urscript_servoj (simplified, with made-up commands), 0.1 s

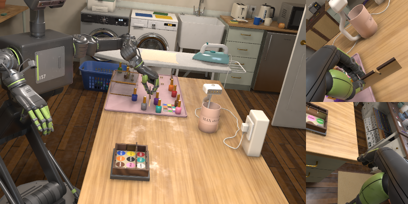R joints 144 86 -123 131 83 -73 39, 386 -312 1058, 1 0 -100, 99 15 1, 96, tips 15 -12 123, 21 106 124, 4 106 125, -13 107 122, -28 104 102. L joints 75 79 -70 135 49 -94 86, 408 357 989, 8 5 -100, -82 -57 -10, 0, tips 15 -39 124, 23 -53 125, 6 -54 125, -10 -43 56, -22 -42 51. Torso joints 398. Base. Camera 1207 -950 1626, -47 78 -41, 83 55 11
right: servoj([2.5058, 1.4962, -2.1508, 2.2893, 1.4553, -1.2746, 0.6748])
right: rq_move(0)
right: set_thumb([0.015, -0.012, 0.123])
right: set_index([0.021, 0.106, 0.124])
right: set_middle([0.004, 0.106, 0.125])
right: set_ring([-0.013, 0.107, 0.122])
right: set_little([-0.028, 0.104, 0.102])
left: servoj([1.3110, 1.3858, -1.2206, 2.3581, 0.8574, -1.6451, 1.5078])
left: rq_move(255)
left: set_thumb([0.015, -0.039, 0.124])
left: set_index([0.023, -0.053, 0.125])
left: set_middle([0.006, -0.054, 0.125])
left: set_ring([-0.010, -0.043, 0.056])
left: set_little([-0.022, -0.042, 0.051])
set_torso([0.398])
set_base([0.000, 0.000, 0.0000])

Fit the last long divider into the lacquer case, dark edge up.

right: servoj([2.5083, 1.4955, -2.1487, 2.2873, 1.4600, -1.2770, 0.6731])
left: servoj([1.3922, 1.1833, -1.2940, 2.3183, 0.8463, -1.7737, 1.6075])
left: set_thumb([0.015, -0.048, 0.121])
left: set_index([0.022, -0.049, 0.124])
left: set_middle([0.006, -0.050, 0.123])
left: set_ring([-0.010, -0.043, 0.055])
left: set_little([-0.021, -0.042, 0.051])
set_torso([0.397])
set_base([0.000, 0.000, -0.0003])
